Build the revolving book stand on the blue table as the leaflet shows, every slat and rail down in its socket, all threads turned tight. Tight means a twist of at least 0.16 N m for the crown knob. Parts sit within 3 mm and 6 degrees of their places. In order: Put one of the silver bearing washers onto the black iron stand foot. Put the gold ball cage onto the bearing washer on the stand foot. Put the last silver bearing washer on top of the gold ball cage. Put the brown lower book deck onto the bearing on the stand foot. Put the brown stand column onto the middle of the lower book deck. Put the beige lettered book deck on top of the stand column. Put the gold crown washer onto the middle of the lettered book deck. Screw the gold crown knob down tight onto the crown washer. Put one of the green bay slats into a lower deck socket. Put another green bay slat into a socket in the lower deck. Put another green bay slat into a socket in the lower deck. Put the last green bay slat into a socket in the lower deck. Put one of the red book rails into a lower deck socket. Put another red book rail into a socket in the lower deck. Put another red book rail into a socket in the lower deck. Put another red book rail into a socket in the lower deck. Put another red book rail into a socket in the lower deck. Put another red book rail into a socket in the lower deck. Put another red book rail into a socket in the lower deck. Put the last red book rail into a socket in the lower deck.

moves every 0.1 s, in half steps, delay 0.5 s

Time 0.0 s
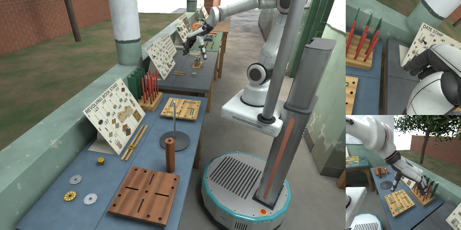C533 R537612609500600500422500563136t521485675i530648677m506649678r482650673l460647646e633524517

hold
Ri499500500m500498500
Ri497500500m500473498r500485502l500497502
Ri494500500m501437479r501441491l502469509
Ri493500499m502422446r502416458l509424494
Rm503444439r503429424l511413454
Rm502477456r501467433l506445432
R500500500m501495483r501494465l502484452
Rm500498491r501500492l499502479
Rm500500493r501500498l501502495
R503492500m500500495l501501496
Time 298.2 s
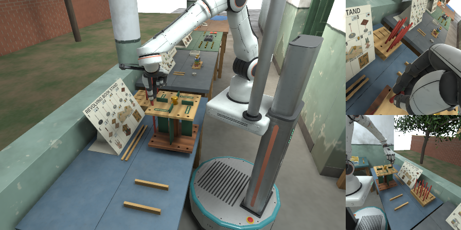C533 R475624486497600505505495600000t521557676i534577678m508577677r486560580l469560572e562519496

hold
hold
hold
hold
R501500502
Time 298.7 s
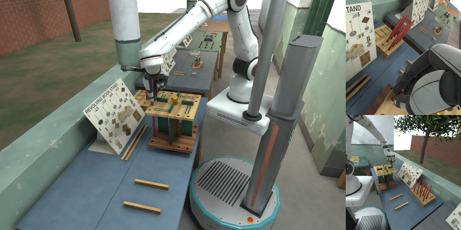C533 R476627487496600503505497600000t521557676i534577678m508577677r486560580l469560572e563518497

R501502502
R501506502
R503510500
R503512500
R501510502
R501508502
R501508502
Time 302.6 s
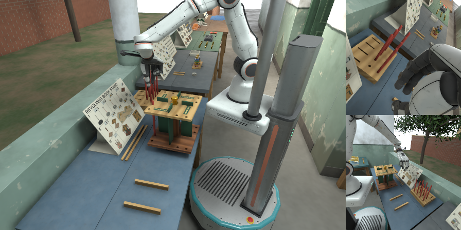C533 R467629540499600500516500599022t521545676i534588678m509588678r486557594l470555584e560517512

R492540565
R496540532
R501530510
R503518500
hold
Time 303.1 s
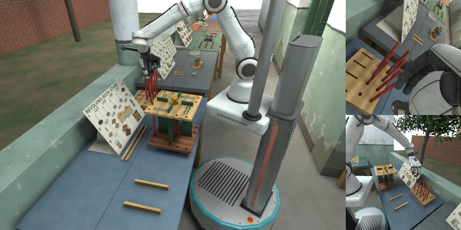C533 R461634575500600499524501597022t521545676i534588678m509588678r486557594l470555584e551523524

hold
hold
R503498497t500503500i500496500m500497500
Rt500504500i500495500m500496500
Ri500495500m500496500
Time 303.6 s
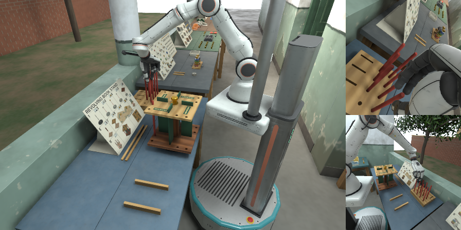C533 R461643582500600500524500597022t521545676i534588678m509588678r486557594l470555584e545527528

Rt500504500i500495500m500496500
Rt500503500i500495500m500496500
Rt500503500i500494500m500496500
Rt500503500i500494500m500495500
Rt500504500i500494499m500495500
Rm500495500
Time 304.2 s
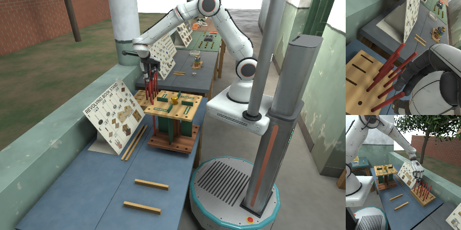C533 R461643581500600500524500597015t521548676i534584678m509585678r486557594l470555584e545527528

Rt500501500i500499500m500500499
Rt500505498i499498499m499499498r500500498l500500499
Rt501509497i499497499m499497498r500500496l501500496
Rt501509497i499496498r500500496l501501496
Ri499496499m500495499r500500496l501501496
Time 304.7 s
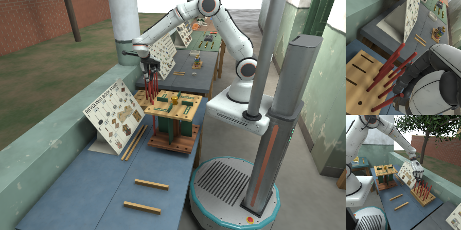C533 R461643581500600500524500597004t522552677i534575678m509579678r486557594l470555584e545527528

Rm500495498r500500496l501501496
Rr500500496
R504496499t500508498r500501496l500501497
Rr500501496l500501497
hold
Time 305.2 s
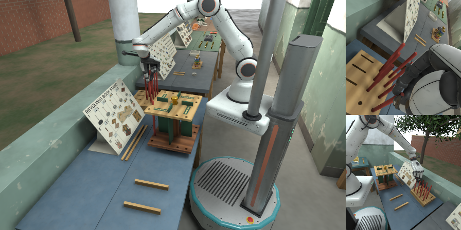C533 R461643581500600500524500597000t522555676i534574678m508578677r486557591l470556581e545527528

Rm500495498r499501496l500501497
hold
hold
R503478500r500502498l500501499
R503458500
